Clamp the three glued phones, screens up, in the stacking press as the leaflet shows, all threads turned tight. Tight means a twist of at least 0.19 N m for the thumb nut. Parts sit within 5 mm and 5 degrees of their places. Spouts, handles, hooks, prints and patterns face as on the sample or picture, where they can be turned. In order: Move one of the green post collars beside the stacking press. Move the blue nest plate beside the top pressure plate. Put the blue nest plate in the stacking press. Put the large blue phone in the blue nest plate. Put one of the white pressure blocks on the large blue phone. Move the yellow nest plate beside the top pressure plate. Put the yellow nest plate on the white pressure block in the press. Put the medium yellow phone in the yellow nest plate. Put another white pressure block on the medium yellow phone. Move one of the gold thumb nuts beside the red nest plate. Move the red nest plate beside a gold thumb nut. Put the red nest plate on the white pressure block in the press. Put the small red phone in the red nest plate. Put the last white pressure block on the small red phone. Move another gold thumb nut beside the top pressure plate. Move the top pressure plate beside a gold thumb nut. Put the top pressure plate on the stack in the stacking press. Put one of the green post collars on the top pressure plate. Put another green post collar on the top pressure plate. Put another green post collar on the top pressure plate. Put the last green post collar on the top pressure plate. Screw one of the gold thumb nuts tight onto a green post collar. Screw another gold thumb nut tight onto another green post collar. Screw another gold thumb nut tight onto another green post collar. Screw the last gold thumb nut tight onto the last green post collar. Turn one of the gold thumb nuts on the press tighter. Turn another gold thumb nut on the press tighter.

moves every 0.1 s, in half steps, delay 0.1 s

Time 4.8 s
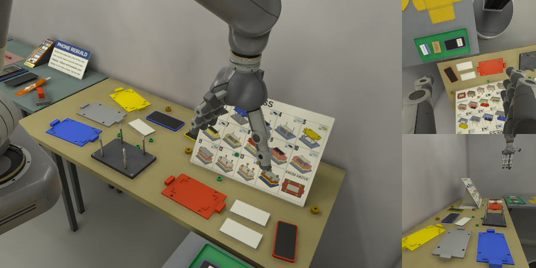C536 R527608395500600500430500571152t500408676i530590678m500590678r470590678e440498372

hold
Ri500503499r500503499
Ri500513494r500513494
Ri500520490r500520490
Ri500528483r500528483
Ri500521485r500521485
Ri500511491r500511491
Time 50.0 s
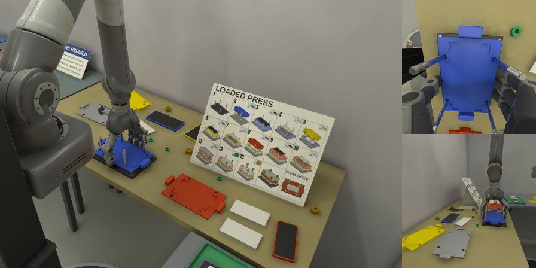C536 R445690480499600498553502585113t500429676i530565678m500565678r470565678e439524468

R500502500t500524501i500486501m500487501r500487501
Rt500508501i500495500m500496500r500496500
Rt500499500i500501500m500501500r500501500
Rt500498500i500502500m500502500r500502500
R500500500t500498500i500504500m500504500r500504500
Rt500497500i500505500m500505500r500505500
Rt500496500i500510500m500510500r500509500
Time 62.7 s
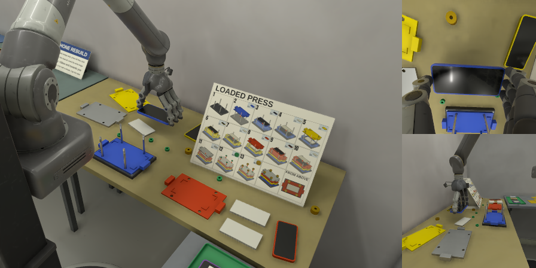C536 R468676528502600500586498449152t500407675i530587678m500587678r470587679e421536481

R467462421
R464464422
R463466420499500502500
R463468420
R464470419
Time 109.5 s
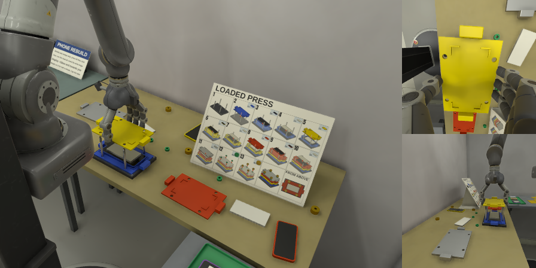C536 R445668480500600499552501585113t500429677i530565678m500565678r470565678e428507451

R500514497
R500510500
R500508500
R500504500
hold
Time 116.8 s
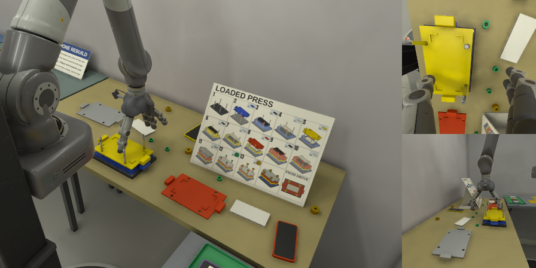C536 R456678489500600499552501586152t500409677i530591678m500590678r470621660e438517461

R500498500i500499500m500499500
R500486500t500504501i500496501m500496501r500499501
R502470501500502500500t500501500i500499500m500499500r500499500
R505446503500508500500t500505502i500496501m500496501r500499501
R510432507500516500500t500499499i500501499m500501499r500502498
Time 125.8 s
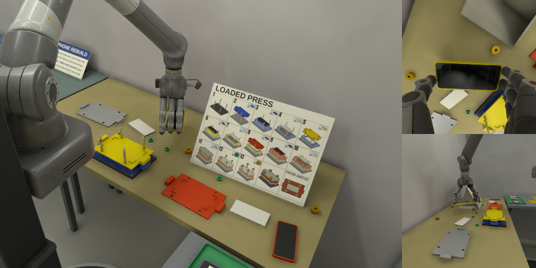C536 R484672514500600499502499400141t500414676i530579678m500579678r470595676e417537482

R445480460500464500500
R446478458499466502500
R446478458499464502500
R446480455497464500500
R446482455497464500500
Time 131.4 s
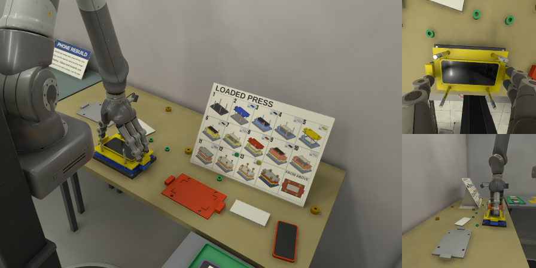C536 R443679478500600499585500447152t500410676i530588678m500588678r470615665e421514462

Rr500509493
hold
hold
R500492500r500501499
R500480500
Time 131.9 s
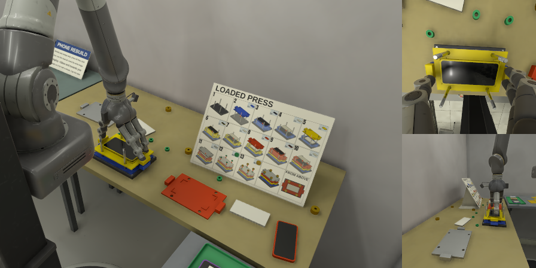C536 R443678478500600499585500447152t500411676i530587678m500587678r470624657e420514462

R500466500
R504458498
R508466496
R515480493
R528492488
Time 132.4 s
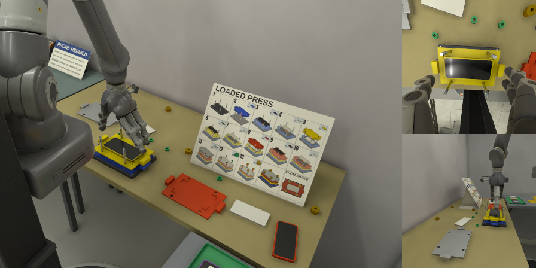C536 R444669477500600500585500447152t500411676i530587678m500587678r470625657e415509455

R540498481
R543500476
R542500478
R530506485
R517516493
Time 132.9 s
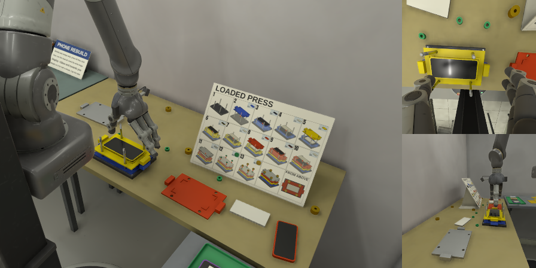C536 R455670472500600500585500447152t500411676i530587678m500587678r470625657e423509454

R509532497
R505542496
R504536498
R500522500
R498510499
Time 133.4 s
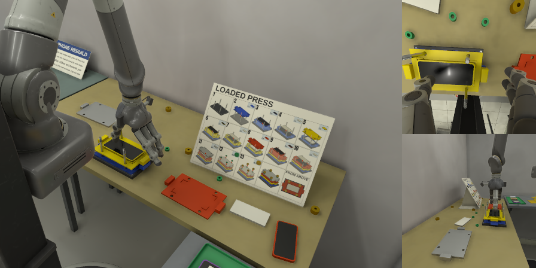C536 R456678471500600499585500447152t500411676i530587678m500587678r470625657e432514460

hold
hold
hold
hold
Rt500499500i500506498
Rt500498500i500519492m500502500
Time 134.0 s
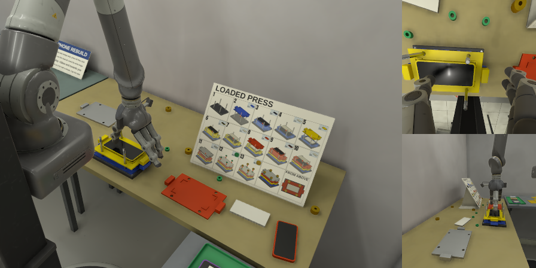C536 R456679471500600499585500447152t500411676i530588678m500587678r470625657e432514460

Rt500497500i500524488m500503500
Rt500497500i500525486m500503500
Ri500518488
Ri500512491
Ri500507494
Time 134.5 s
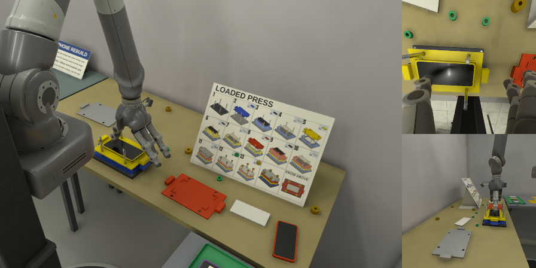C536 R456679471500600499585500447152t500407676i530619662m500591678r470625657e432514460

hold
R500498500t500505500m500496500
R500490500t500513500m500488500
R500478500t500512500m500488500
R504458498500502500500t500510500m500489500
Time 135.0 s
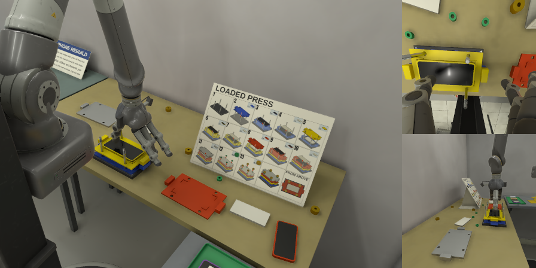C536 R456676471500600500585500447138t500418676i530624657m500580679r470625657e430513458

R511444495500504500500t500508500m500489500
R521440488500510500500t500507500m500489500
R534448482497514500500t500506500m500489500
R550472477497522500500t500506499m500489499
R565496470498528499500t500507499m500489499
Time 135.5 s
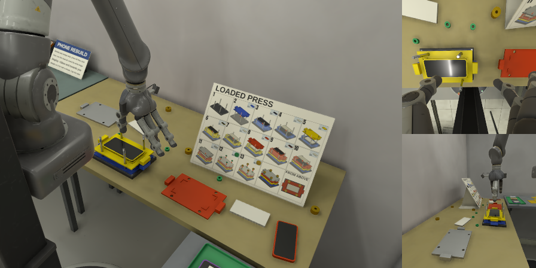C536 R463663467500600499578500438112t500428676i530624657m500563678r470625657e423506450

R577512463500532500500t500508500m500488500e541518521
R581518461500534500500t500509500m500487500e551524525
R582518459498536499500t500509500m500487496
R583518458498536499500t500509500m500488491
R582518459498536499500t500509500
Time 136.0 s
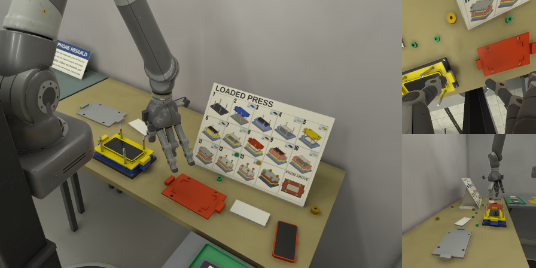C536 R485667456499600499554499416080t500439676i530624657m500543674r470625657e437512455

R582518459500536497500t500509500m500496493
R582518459501536498500t500509500m500497495
R582518459500536500500t500511493m500498496
R582518459498536499500t500512489
R581518461500534497500t500510492m500497499r500499500
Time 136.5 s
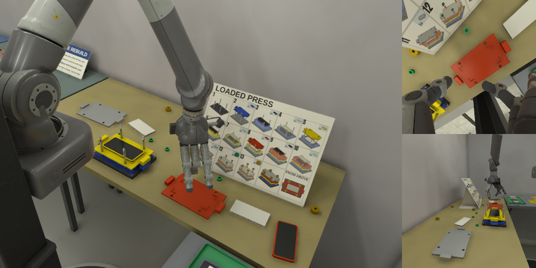C536 R508672445498600498522499402059t500455671i530624657m500537665r470625657e453522459

R582518459500534497500t500509502i500496504m500487496r500495504
R583518458500536497500t500500499i500501500m500501500r500501500
R582518459500536497500t500502497m500501500r500501499
R581518461501536498500t500498497m500507501r500502498
R581518461500536500500t500498496m500504501
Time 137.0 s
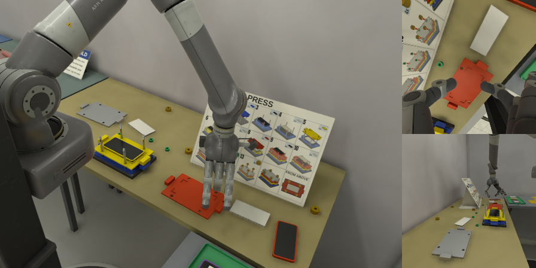C536 R530678434499600499487499401050t500462666i530624658m500535664r470624657e469536460

R582518459498534499500t500498497
R578520462500532497500
R571522464500532497500
R558528470500526497500
R542534478501518498500
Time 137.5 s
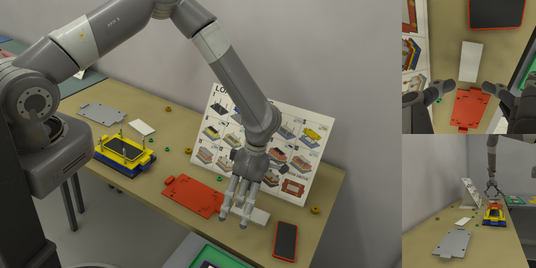C536 R550684424498600498458498409054t500460663i530624658m500538665r470624657e483551458

R522530489501510498500
R508522496
R502512501
hold
hold
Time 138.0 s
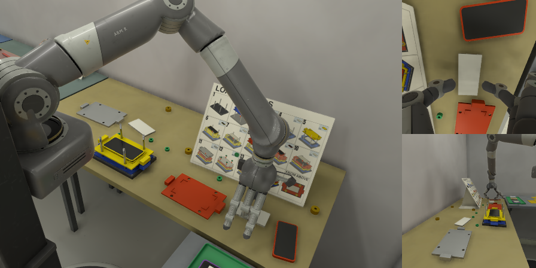C536 R554689422499600499454498411054t500460663i530624658m500538665r470624657e486556457

hold
R500500500
R500502500
R500510500
R500518500
R498526499
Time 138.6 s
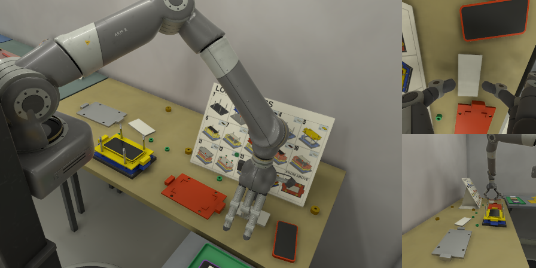C536 R554691422499600499454498411054t500460663i530624658m500538665r470624657e487558457

R500532497498502499500
R498528499
R499518502
hold
hold
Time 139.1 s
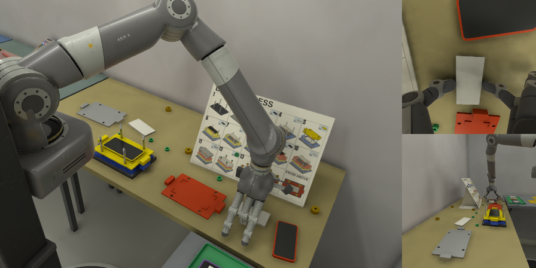C536 R554697422500600498453498412054t500460663i530624658m500538665r470624657e488561457

R501502498t500503497m500496495
Rt500505495m500495495
R500502500
Rt500501499m500501500
Rt500500503i500499500m500496500r500499502
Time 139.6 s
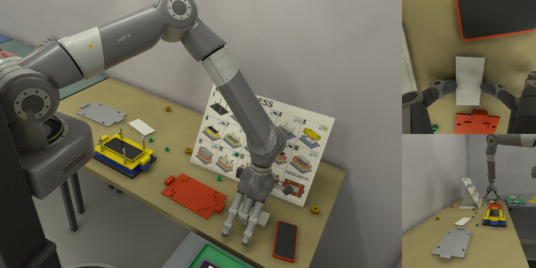C536 R554697422499600498453498412046t500464658i530624658m500534660r470624657e488562457

Ri500497502r500497503
Rt500502501i500497503m500494498r500494505
Rt500503497r500493506
Ri500501499r500493506
Rr500494505
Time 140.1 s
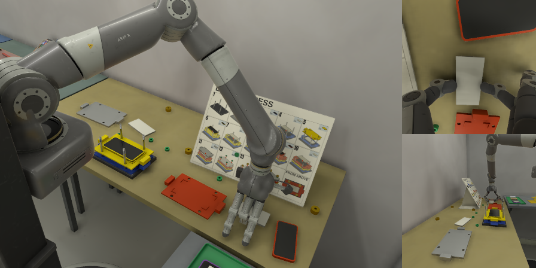C536 R554697422500600498453498412046t500464659i530617663m500533661r470618663e488561457

Rt500504498m500494498r500496503
Ri500501499
Rt500505498i500501499m500493497r500498501
R500498500i500501499m500492497r500497502
R500492500t500506498i500501499m500491497r500495503
R500488500i500501499m500490497r500494504
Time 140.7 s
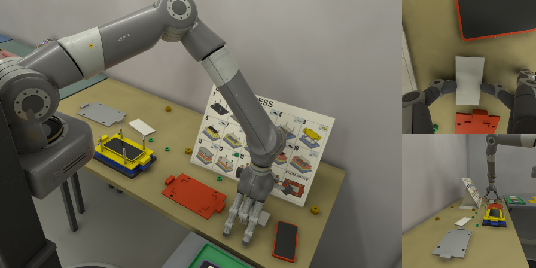C536 R554697422499600498453498412046t500463658i530612668m500533660r470612667e488561457

R500486500t500507497i500501499m500489496r500494504
R500484500i500501499r500494503
R500482500t500508497i500501499m500488495r500495503
R500484500i500502499m500487495r500495503
R500488500t500509497i500502499r500494503
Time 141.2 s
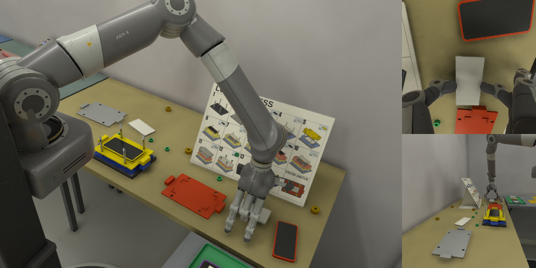C536 R554693422500600498453498412046t500463658i530606671m500533660r470603672e487558457

R498492499
R498494499
R500496500r500497501
hold
hold
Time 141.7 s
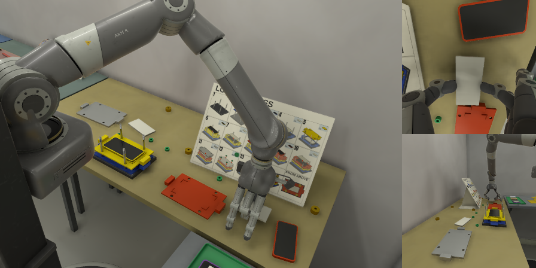C536 R554691422499600498453498412046t500464658i530609670m500533661r470595676e487557457

hold
R497490500
R493478503
R480464511
R465458519
R442462530
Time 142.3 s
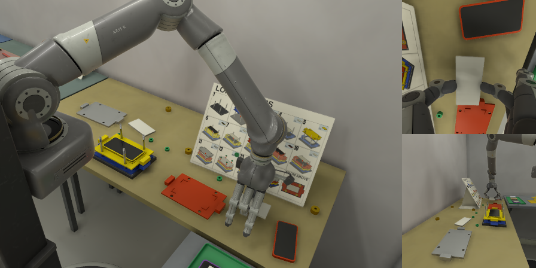C536 R551686424500600498453498412046t500464658i530609670m500533661r470595676e482551459

R427472539502502501500
R421478543
R419482543
R417482542499502502500
R417482542
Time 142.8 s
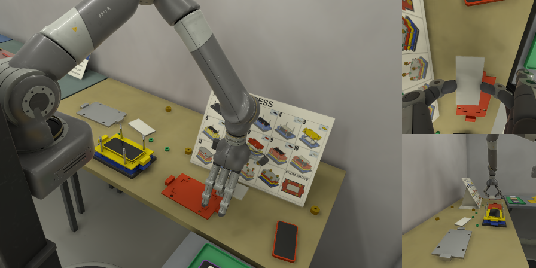C536 R530679435500600499452499412046t500464658i530609670m500533661r470595676e465538466

R419482543
R419484543499502502500
R418484545
R418482545
R419482543500502500500
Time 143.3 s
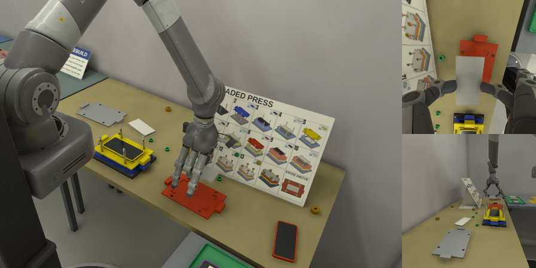C536 R508674447500600498451498413046t500464658i530609670m500533661r470595676e445529470

R420482542
R419484543
R419484543
R419482543500502503500
R417482542
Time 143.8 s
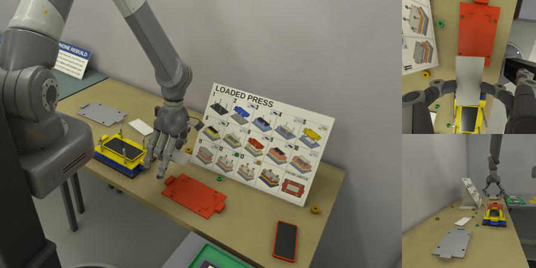C536 R485669459500600498450498414046t500464658i530609670m500533661r470595676e423521470

R417484542
R418484545500502500500
R419482543
R420484542
R419488539
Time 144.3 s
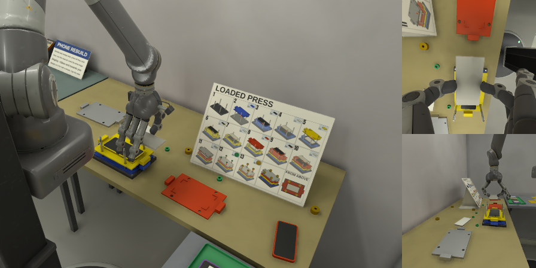C536 R462664471500600498448498414046t500464658i530609670m500533661r470595676e400517464

R423496537
R437520531
R454542524
R473556515500502503500
R485560507
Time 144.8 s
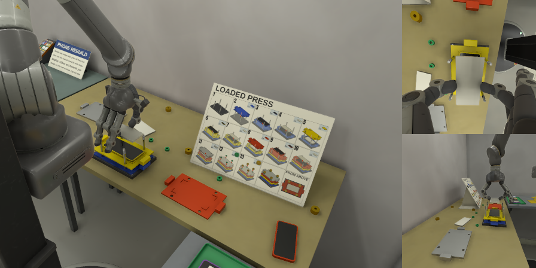C536 R446668479500600498448498414046t500464658i530609670m500533661r470595676e389520464

R496546502
R500526500
R500510500
hold
R500500500
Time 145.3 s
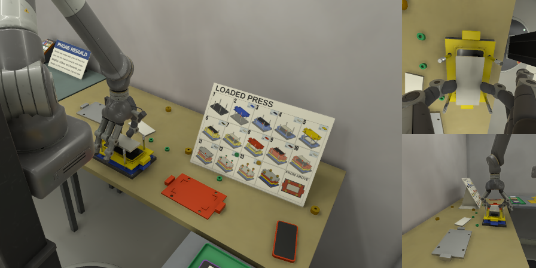C536 R444678480499600498447498415046t500464658i530609670m500533661r470595676e391527471

hold
hold
R500506500
R499512502498498499500
R499522502
R497526500
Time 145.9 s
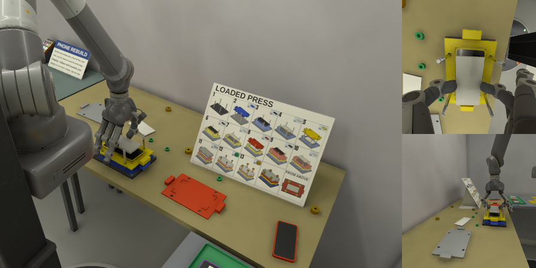C536 R444680480499600497448497414046t500464658i530609670m500533661r470595676e391528472

R500522497
R501514498
R500506500
hold
R500502500
hold
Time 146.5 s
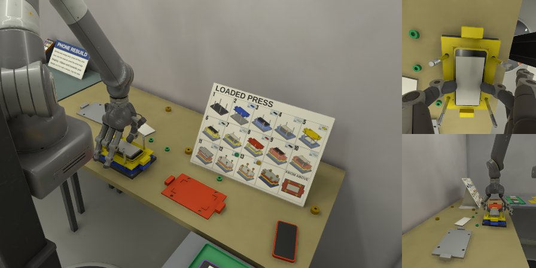C536 R444685480499600497448497415046t500464658i530609670m500533660r470595676e392532476

Rt500507497i500499500m500490496
Rt500502499i500499500m500496499
Rt500499501i500501500m500501500
R500502500t500498504i500501500m500502501
Rt500498503i500501500
Rm500502501
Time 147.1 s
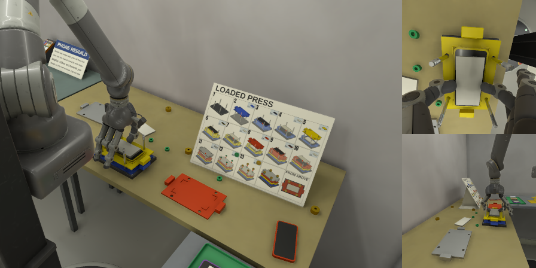C536 R444685480499600497448497415049t500462661i530609670m500534661r470595676e392532476

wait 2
R500500500m500501500
R500498500t500500499
hold
R500496500
R500492500i500507495m500501502r500512494
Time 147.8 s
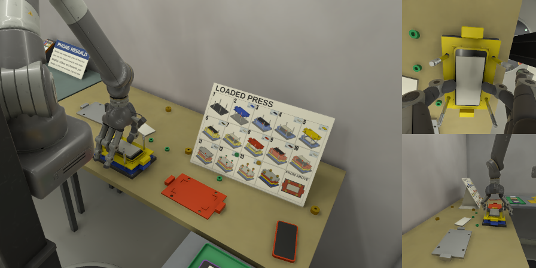C536 R444684480499600497448497415050t500462660i530609670m500536661r470595676e392531475

R500488500r500520489
R500486500r500520488
R502490501i500506495r500516489
Ri500506495r500511491
R500498500r500507494
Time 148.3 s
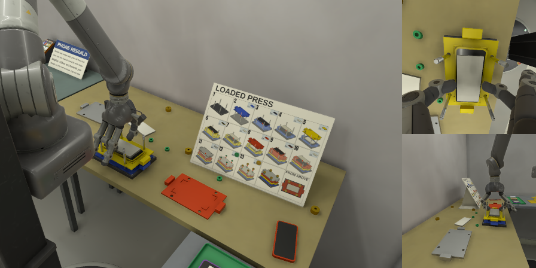C536 R444682480499600497448497415052t500462660i530616664m500537663r470621660e392529474

Ri500505496
Ri500505496r500505496
Ri500505496
Ri500505495r500503497
R500494500
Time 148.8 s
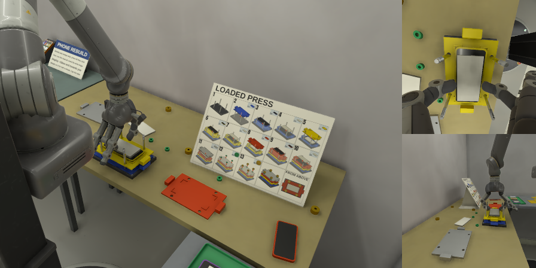C536 R444682480499600497448497415052t500462660i530622660m500537663r470625657e391529473

R500484500i500504496
R503474500i500503497
R506470502i500503497
R512474504
R521482505i500503497
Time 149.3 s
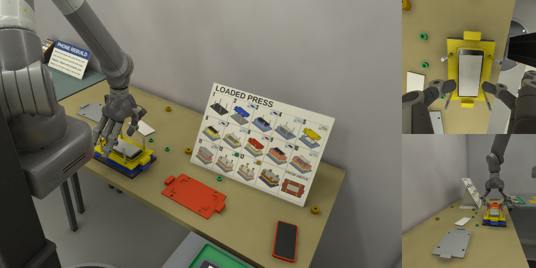C536 R445676480499600497448497415052t500462660i530620661m500537663r470625657e391526470

R527486507i500503497
R529488508i500503497
R521500505i500503497
R510512502i500503497
R504518501
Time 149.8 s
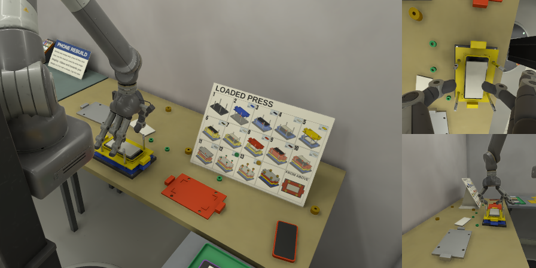C536 R451674482499600497448497415052t500462660i530616664m500537663r470625657e394526471

R502516501i500505496
R500510500
hold
Ri500505496
Ri500505496
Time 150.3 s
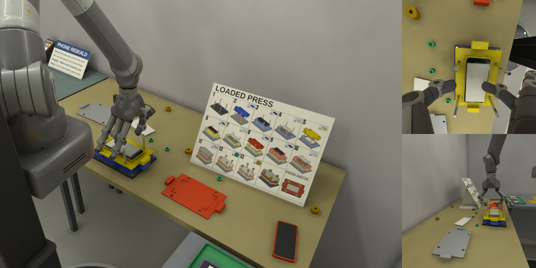C536 R451677482499600497448497415052t500462660i530621660m500537663r470625657e395527473

Rt500499501
Rt500493507m500506506
Rt500477515i500502498m500523514
Rt500461516m500535515
Rt500458510m500539509
Rt500468501
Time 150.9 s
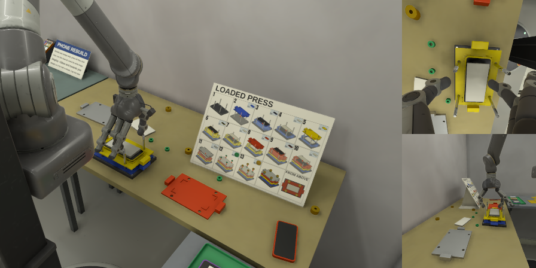C536 R451677482499600497448497415095t500441675i530623659m500559677r470625657e395527473

Rt500483498m500517499
Rt500492498
hold
Rt500503499i500502498m500497499
R500490500t500512500m500489500
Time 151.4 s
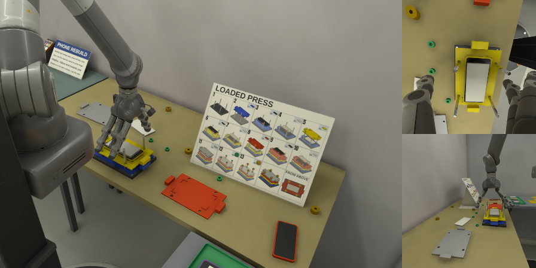C536 R451677482499600497448497415152t500408676i530623659m500590678r470625657e395527473

R500478500m500489500
R503460500t500510499m500489499
R507446500500502500500t500508499m500490499
R512446504t500507500m500489500
R521456505498504499500t500506500m500488500
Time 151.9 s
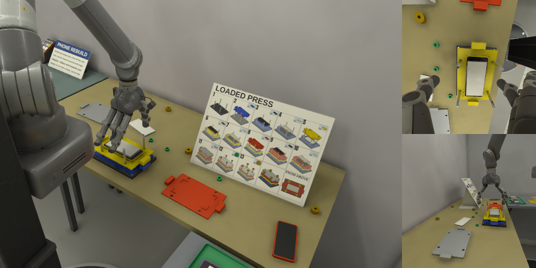C536 R452667482499600498447498415125t500424676i530622659m500572678r470625657e392520466

R532480510497506498500t500507500m500488500
R544502514497506498500t500507500m500488500
R563518517497508498500t500508500m500488500
R577528519498510496500t500508500m500488500
R587534522498512496500t500509500m500488500
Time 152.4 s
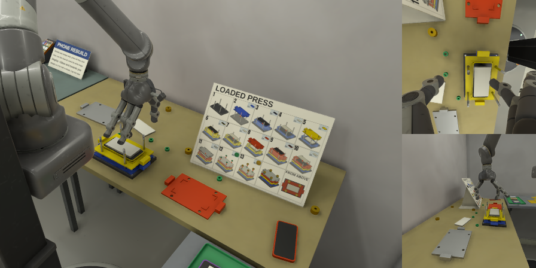C536 R462664485501600495443496418100t500432676i530622659m500555678r470625657e396524470

R591534524498512496500t500509499m500488500
R593534524498512496500t500510499m500488500
R593534524499512494500t500510500m500488500
R590532521499512494500t500510500m500489500
R580532519499510494500t500512500m500495500
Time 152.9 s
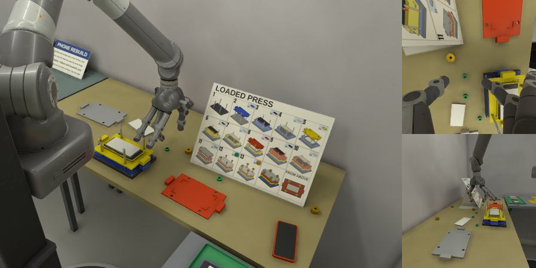C536 R490675492503600492433496426066t500446676i530622659m500535678r470625657e414544486

R559536514501508496500t500512500m500496500
R538540509t500512500
R518534505501502498500t500512500
R508522503t500501500m500498500
R502510501t500506499i500501499m500487497r500497503
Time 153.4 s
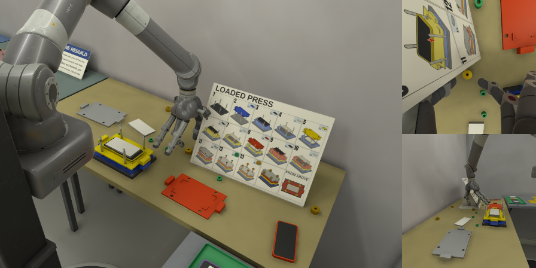C536 R502685494505599491429497430044t500462676i530622659m500530678r470625657e422554491

R500504500t500504500i500502498m500499500r500500501
Rt500505500m500503501
Rt500501500i500503497m500505501r500501499
Rt500503500i500504496m500503500
Ri500505496
